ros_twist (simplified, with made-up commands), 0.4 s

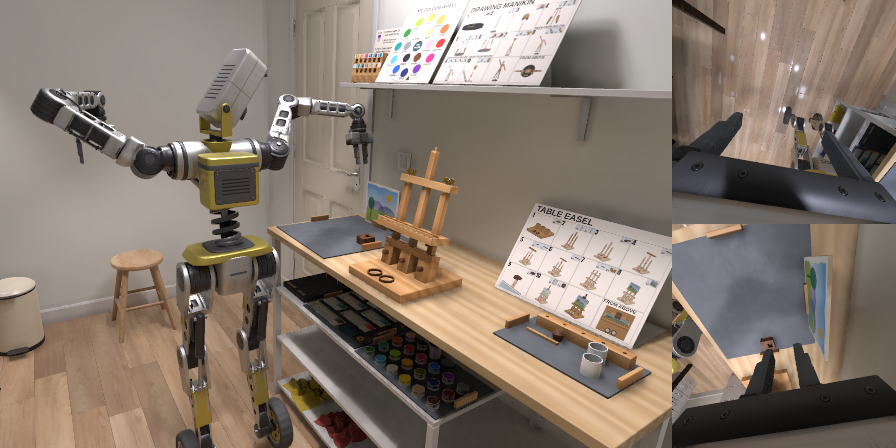R 78 -642 303, -25 1 -97, -2 -100 0, 27. L 382 315 329, 0 0 -100, 0 -100 0, 110. Base. Camera -1473 523 612, 79 -53 -29, -55 -83 3

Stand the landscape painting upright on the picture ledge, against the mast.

right_twist: {linear: {x: 0.011, y: -0.157, z: -0.093}, angular: {x: -0.01, y: 0.02, z: -0.02}}
right_gripper: {position: 0.027}
left_twist: {linear: {x: 0.000, y: 0.000, z: 0.000}, angular: {x: 0.00, y: 0.00, z: 0.00}}
left_gripper: {position: 0.110}
cmd_vel: {linear: {x: 0.001, y: 0.000}, angular: {z: 0.000}}
